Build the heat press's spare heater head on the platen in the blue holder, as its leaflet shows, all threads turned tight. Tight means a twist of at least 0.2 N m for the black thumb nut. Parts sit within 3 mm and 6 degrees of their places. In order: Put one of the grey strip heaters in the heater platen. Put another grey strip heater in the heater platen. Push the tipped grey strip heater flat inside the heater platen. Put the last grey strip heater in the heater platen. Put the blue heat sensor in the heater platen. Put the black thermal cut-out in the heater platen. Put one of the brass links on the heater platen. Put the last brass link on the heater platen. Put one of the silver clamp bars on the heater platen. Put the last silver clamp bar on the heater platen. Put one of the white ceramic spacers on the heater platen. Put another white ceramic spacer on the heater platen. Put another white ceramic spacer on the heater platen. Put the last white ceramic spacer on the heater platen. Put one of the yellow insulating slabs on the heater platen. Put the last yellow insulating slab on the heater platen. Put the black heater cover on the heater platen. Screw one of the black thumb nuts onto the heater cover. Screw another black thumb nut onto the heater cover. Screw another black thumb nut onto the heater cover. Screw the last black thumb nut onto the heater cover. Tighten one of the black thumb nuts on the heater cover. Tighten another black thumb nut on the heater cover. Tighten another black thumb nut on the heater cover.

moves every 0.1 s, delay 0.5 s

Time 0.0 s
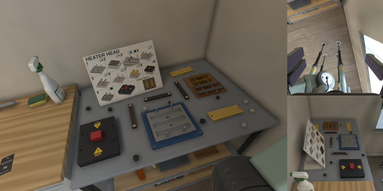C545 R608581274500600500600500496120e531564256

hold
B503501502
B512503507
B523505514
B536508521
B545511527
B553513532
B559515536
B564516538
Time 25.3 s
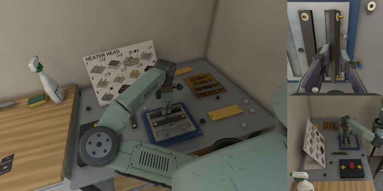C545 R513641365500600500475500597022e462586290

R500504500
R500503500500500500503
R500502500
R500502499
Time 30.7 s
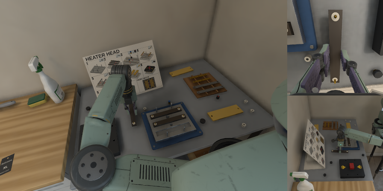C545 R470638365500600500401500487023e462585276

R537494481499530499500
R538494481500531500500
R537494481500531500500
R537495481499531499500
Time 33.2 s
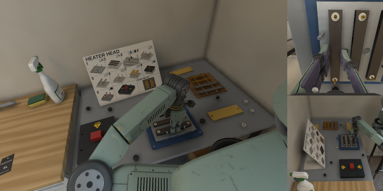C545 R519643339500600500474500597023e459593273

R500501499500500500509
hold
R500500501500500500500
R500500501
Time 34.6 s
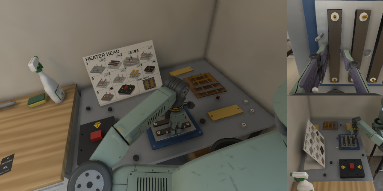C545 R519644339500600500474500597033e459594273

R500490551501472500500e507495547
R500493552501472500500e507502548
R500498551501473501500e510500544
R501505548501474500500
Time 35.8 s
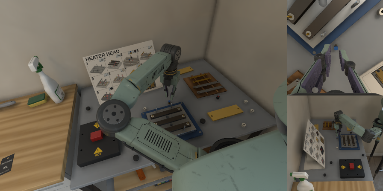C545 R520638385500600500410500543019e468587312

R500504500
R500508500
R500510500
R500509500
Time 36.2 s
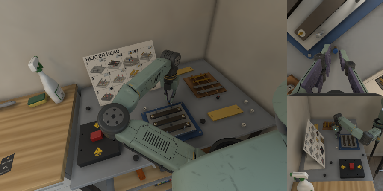C545 R520643385500600500410500543019e467590312

R500506500
hold
hold
R500499500500500500489
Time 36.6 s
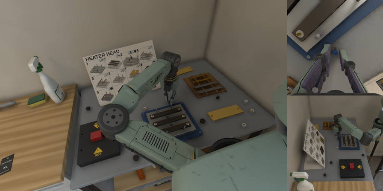C545 R520645385500600500410500543019e467591312

hold
hold
hold
hold
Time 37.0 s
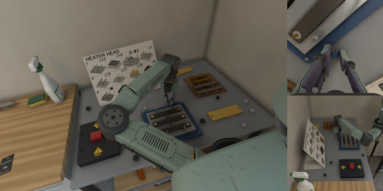C545 R520647385500600500410500543019e467592313

hold
R500500500500500500497
hold
hold
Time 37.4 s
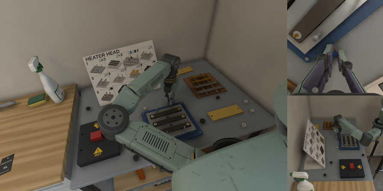C545 R520647385500600500410500543010e467592313

hold
hold
R500490500
R500478500
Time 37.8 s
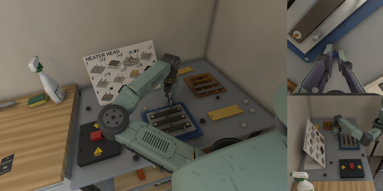C545 R520647385500600500410500543009e467592313

R500466498
R499460494
R499464481
R499474467
R498492457
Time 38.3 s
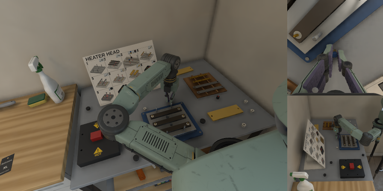C545 R520644385500600501410500543009e467590312

R497506453
R497514452499500500500
R498516453
R499516457
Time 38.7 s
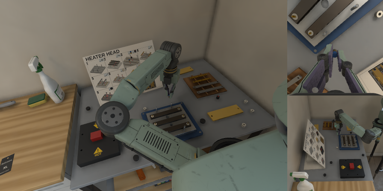C545 R520629380500600501410500543009e467583306

R499515463
R499515473
R499514482
R500508491
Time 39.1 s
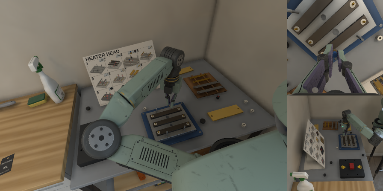C545 R519631360500600501410499543009e462586288

R500503497
hold
hold
hold
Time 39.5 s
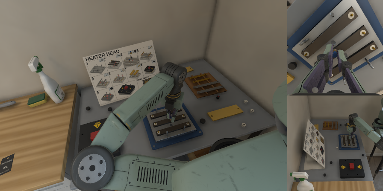C545 R518637347500600501410499543009e460591277

R500502500
R499504500
R499505500
R500505500
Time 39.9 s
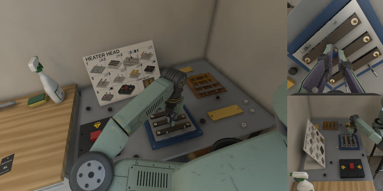C545 R518639345500600500410500543009e460591277

R500505500
R500505500
R500505500
R500504500
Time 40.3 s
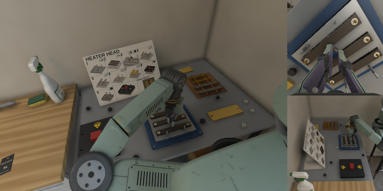C545 R517640345500600500410500543009e460592277

R500502500
R500501500500500500512
hold
R500500500
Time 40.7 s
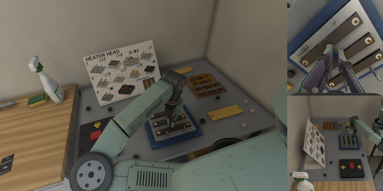C545 R517642345500600500410500543009e459593277

hold
hold
hold
hold
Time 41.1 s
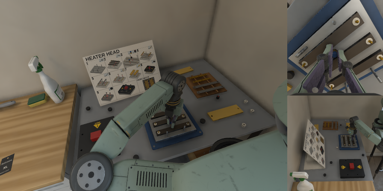C545 R517643345500600500410500543015e459593277

R502488501
R507478504500500500507
R521481513
R535491522
R543498527
R546501528e514492561
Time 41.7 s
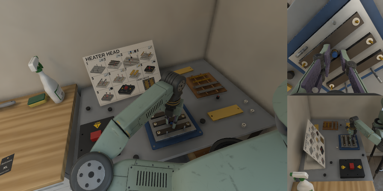C545 R517643345500600500410500543021e459593277

R546503528e516503565
R547505529e520504562
R545504529e524508559
R545503528e528507555
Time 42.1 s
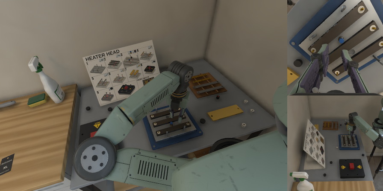C545 R526636350500600500410500543028e462585287

R546504528e532501549
R546505529
R545504528
R545503529e538506540
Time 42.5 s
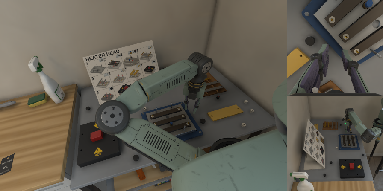C545 R546637362499600499410500543028e470583314

R542504527e535517538
R538507524e535514532
R530509518e527507521
R520509512e518505513
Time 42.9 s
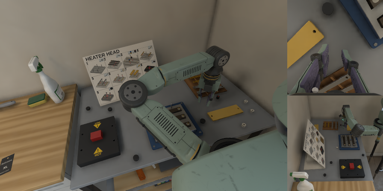C545 R568638375499600499410500543028e489583339

R509506506
R502502503
hold
hold
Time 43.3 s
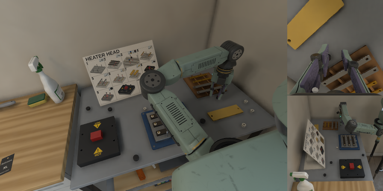C545 R585641386499600499410500543028e504588353

R500505500
R500509500
R500510500
R500508500
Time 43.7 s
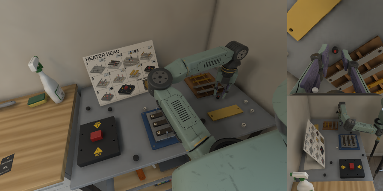C545 R589643388500600500410500543028e506589354

R500505500
R500503500
hold
hold
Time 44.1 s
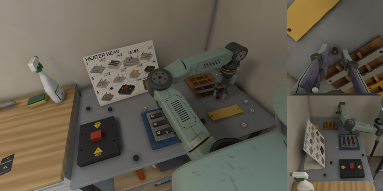C545 R589645388500600500410500543028e506590354

R500500500500500500481
hold
hold
hold
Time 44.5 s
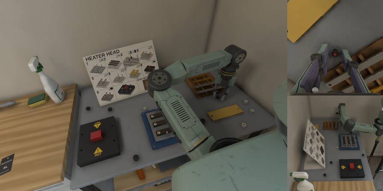C545 R589647388500600500410500543028e505591355

hold
hold
hold
hold
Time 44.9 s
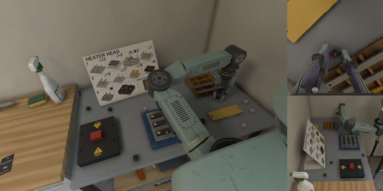C545 R589647388500600500410500543019e505591355

R491493496
R480486491
R467485486
R457488482
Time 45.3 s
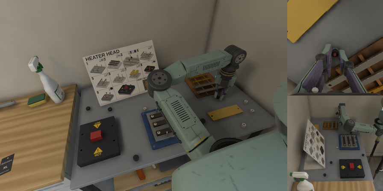C545 R589647388500600500410500543014e505591355

R452491479
R451492479
R453492480
R451492479
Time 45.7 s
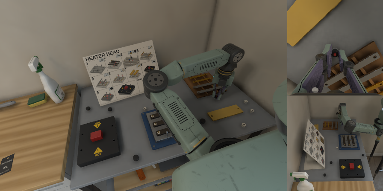C545 R582643385500600501410500543014e498589350

R452493479e468509460
R452493479
R452493480
R452492480e479494448
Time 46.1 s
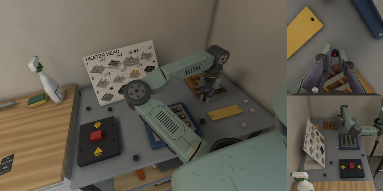C545 R561639376500600501410500543014e481589334

R452493479e483491445
R453494480e486500450
R459500483e490499454
R469506487e496495464
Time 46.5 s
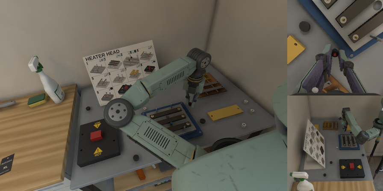C545 R540636368500600501410500543014e468593316

R480512491
R488515495
R495511498
hold
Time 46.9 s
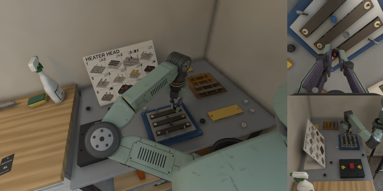C545 R522633361500600501410500543014e462592299

hold
hold
hold
R500502500
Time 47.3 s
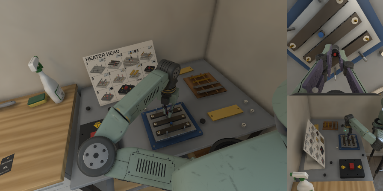C545 R514639357500600500410500543014e460593287

R500504500
R499505500
R499504500
R500504500
R500505500
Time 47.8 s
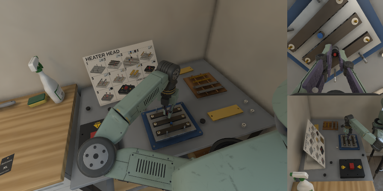C545 R515639357500600500410500543014e460593287

R500505500
R500504500
R500503500
R500502500500500500511
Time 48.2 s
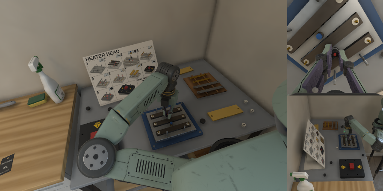C545 R514641357500600500410500543014e459594287

hold
R500500500
hold
hold
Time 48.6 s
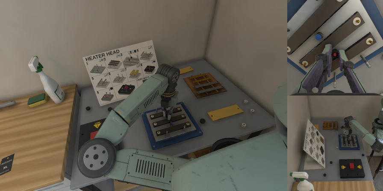C545 R514643357500600500410500543014e459595287

hold
hold
hold
R501487501
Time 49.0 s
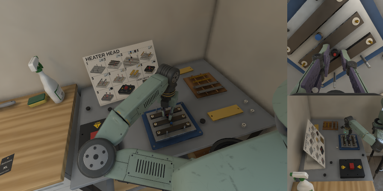C545 R514643357500600500410500543025e459595287

R504473504500501500500
R512466514500505500500
R522468525500509500500
R530482534500512500500
R535496540500515500500
R536506542500515500500
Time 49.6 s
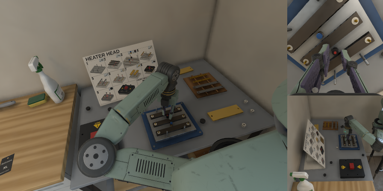C545 R515637358500600500410500543025e460592288

R537509542500516500500
R538509542501516500500
R536508541501515500500
R537509542501515500500
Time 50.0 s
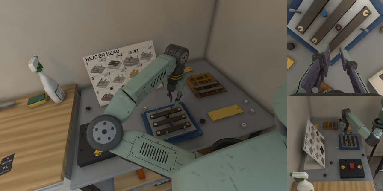C545 R527629371500600500418500558025e466586307

R536509542501515500500
R537509542501516500500
R537509543501516500500
R536509542501515500500
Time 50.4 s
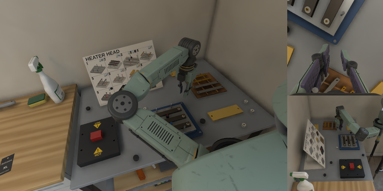C545 R541632386500600499431501573025e474586323

R536509541501515499500
R535509540502515499500
R531510535502513500500
R523512527501510500500
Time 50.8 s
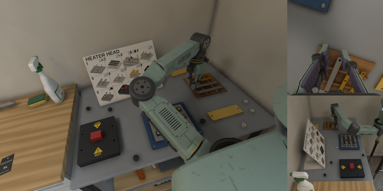C545 R559636406500600499452501588025e494589346

R515512518501507500500
R506508509
R501503503
hold
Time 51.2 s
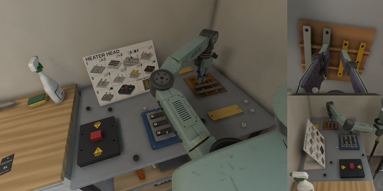C545 R574639422500600499472501596025e512593358

hold
R500504500
R500507500
R500509500
